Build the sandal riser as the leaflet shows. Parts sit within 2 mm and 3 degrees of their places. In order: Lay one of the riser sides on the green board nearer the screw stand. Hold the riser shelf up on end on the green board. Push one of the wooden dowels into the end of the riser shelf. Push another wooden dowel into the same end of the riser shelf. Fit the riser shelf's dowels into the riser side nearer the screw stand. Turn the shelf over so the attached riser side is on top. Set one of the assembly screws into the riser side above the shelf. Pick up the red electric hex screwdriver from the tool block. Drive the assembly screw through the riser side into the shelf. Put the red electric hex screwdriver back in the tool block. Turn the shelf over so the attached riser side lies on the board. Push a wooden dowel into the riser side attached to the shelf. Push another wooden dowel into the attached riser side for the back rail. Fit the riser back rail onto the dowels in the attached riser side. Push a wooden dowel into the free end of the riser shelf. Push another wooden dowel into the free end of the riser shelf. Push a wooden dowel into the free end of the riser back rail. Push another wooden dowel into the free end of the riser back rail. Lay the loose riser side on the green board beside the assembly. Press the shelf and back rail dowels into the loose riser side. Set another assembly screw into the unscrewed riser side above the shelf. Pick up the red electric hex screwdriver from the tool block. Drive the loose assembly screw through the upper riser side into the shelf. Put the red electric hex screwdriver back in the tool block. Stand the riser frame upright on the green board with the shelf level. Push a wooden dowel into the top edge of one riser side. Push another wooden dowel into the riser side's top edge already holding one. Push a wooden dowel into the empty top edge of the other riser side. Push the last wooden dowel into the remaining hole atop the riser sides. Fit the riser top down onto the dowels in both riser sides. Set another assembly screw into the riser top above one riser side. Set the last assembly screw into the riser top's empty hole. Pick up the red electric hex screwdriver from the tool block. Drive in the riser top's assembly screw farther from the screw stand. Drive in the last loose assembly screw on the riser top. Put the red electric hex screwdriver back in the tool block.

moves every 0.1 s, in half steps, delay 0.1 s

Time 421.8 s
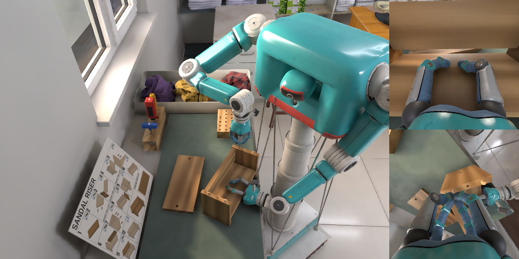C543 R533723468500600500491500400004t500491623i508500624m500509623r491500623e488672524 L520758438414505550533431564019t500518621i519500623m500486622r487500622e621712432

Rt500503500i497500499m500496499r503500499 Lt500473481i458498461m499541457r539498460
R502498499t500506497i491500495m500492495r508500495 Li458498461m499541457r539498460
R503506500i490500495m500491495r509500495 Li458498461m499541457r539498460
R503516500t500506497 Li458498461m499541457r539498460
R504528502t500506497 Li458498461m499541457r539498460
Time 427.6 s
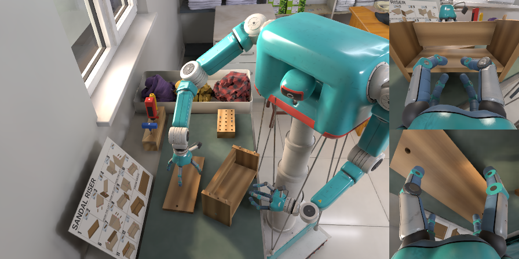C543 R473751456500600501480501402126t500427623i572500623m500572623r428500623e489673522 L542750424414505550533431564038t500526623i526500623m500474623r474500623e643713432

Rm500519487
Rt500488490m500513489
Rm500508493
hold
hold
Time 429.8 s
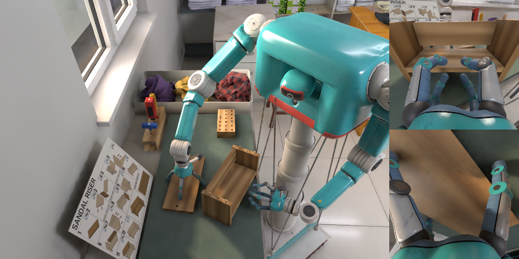C543 R472767453500600500482500402126t500402606i583500618m500598606r417500618e497680513 L542750424414505550533431564038t500526623i526500623m500474623r474500623e643713432

Ri492500503r508500503
Ri494500501r506500501
Ri495500501r505500501
Ri494500501r506500501
Ri494500501r507500501
Ri493500501r508500501
Ri492500501r509500501
Ri489500502r512500502
Ri486500503r515500503
Ri483500503r518500504
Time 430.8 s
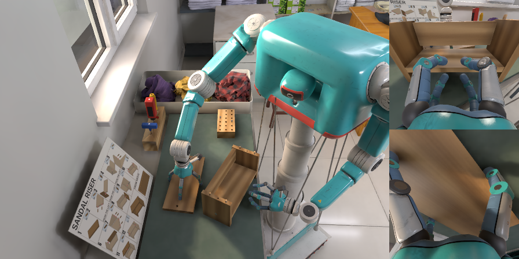C543 R472767453500600500482500402126t500402606i570500622m500598606r431500622e497680513 L542750424414505550533431564038t500526623i526500623m500474623r474500623e643713432

Ri480500504r519500504
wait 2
R503494500
Ri494500502r505500502
Ri492500503r508500503
Ri489500504r511500504
Ri485500505r515500505
R500492500i482500504r518500505 L504494502496504498500t500492500i492500500m500506500r508500500
R500484500i480500504r521500504 L513488503491510495500t500490500i490500500r510500500
R500468503500498500500 L524476504484518490500t500495500i495500500r505500500
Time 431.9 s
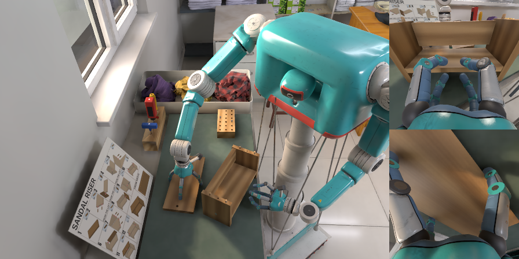C543 R473766453500600500482500402126t500402606i569500623m500598606r431500623e497680513 L543750424415507552534432565033t500522623i523500623m500476624r477500623e643713431

R498450504500496500500 L535464508473530483500t500496500i495500500m500506500r505500500
R495438509500488500500i495500500r505500500e467468529 L542456510465538479500t500497499i496500498m500505498r504500498
R490430519500474503500r504500500 L543456511461544478500t500488494i483500491m500517491r517500491
R484428531500460503500i495500500r504500499 L539458512460544476500t500496499i494500498m500506498r506500498e511494431
R484432537500450503500i491500501r507500501 L535460515460544476500t500490495i486500493m500515493r514500493e494492433
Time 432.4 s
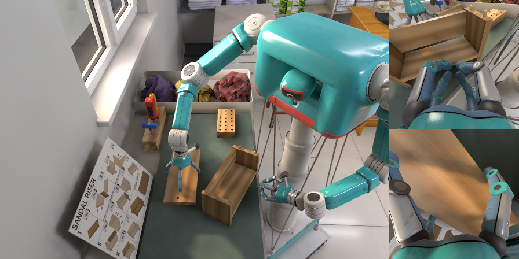C543 R471752456498600500496499400126t500402606i569500622m500598606r432500622e490674520 L553741427438538569545446571009t500511620i510500619m500489619r490500619e653713419

R485442538501446502500i497500501r503500501 L534462519458544477500t500503502i504500503m500496503r496500503e481492433
R489446534501444502500i500500501r500500501 L532464523457544479500t500506503i508500504m500494504r493500504e470492434
R496448527501444502500i503500500r498500500 L532464526457544479500e458492442
R499448521503444503500r498500500 L534462529457542479500t500504502r494500503e448490449
R504452517503442503500 L535460531455540480500m500498501e439484441
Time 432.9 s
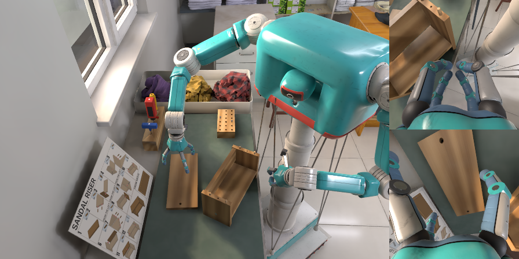C543 R468737464496600499545501411126t500402606i565500623m500598606r435500623e483663533 L563733433478575562564463568016t500515623i514500622m500486623r486500622e647710402

R509454514503442503500 L538460534455536483500e426472426
R512456508501444502500 L536464528462528485500e428466427
R517460505503444500500 L528472518473518489500e439470447
R521464501504444502500 L517482512484510493500e460480470
R527468496504444502500 Le483492488
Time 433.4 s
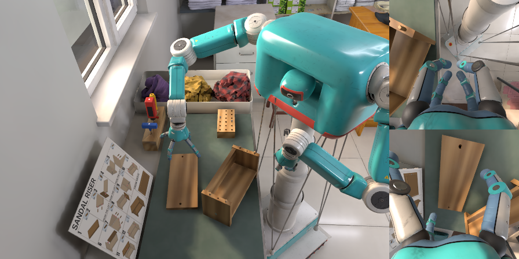C543 R471726467494600499585504447126t500402606i566500623m500598606r434500623e480654538 L572725438502594535576476560017t500516623i516500623m500485623r484500623e630704386

R529468492503442500500
R534472488503442500500
R536476484503444500500
R539480481503444500500
R541482477502444499500
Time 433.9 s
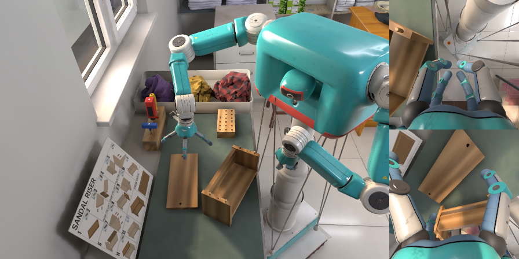C543 R479720464494600499600506497126t500402606i566500623m500598606r434500623e478650536 L573725439503594534576476560017t500516623i516500623m500485623r484500623e628703384

R544486475503444497500
R547490472504444499500
R550492469503444497500
R552496468503442497500
R552500465503442497500
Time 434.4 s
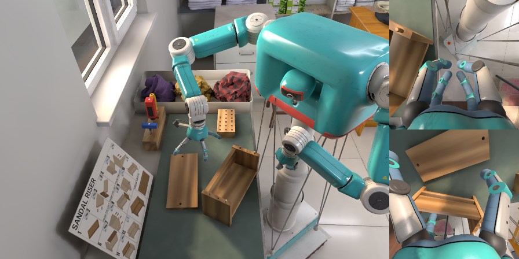C543 R491717456496600499587504549126t500402606i566500623m500598606r434500623e479648527 L573725439503594534576476560017t500516623i516500623m500485623r484500623e628703384

R552504465500446497500
R549506465500448497500
R540504470500456497500
R529504479502470499500
R518502490502482499500
